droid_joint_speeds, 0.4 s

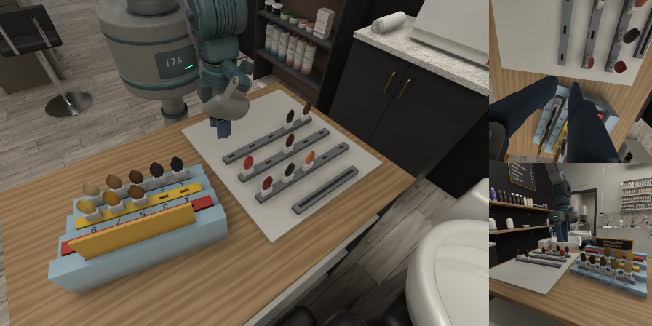R joints 9 43 102 -1 35 91, 581 -89 162, 0 -1 -100, 99 -17 0, 23. Torso joints 382. Base. Camera 954 -311 551, -52 40 -76, 59 80 2

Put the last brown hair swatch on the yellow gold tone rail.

[-0.44, 0.03, 0.09, -0.04, -0.10, 0.36, 0.74, 0.000, 0.000, 0.000, 0.000]
